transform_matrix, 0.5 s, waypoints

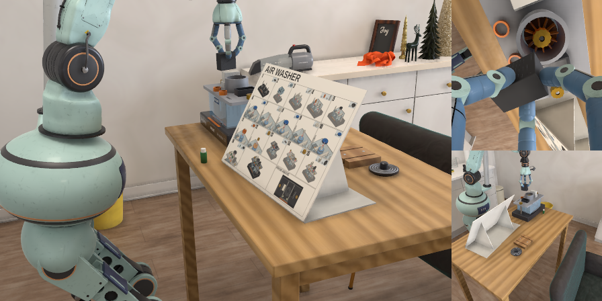R 436 179 272, 0 1 -100, 67 -75 -1, 30, tips 0 -22 146, 19 11 145, -21 13 146. Base. Camera -34 -1283 496, 28 90 -34, 95 -31 -4
matrix: 0.746 0.666 -0.003 0.436 0.666 -0.746 0.013 0.179 0.007 -0.011 -1.000 0.272; gripper: 0.030; thumb: 0.000 -0.022 0.146; index: 0.019 0.011 0.145; middle: -0.021 0.013 0.146
base: 0.000 0.000 0.000

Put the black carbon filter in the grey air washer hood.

matrix: 0.855 0.518 -0.001 0.480 0.518 -0.855 0.001 0.128 0.000 -0.002 -1.000 0.228; gripper: 0.015; thumb: 0.000 -0.013 0.143; index: 0.011 0.007 0.142; middle: -0.010 0.004 0.141
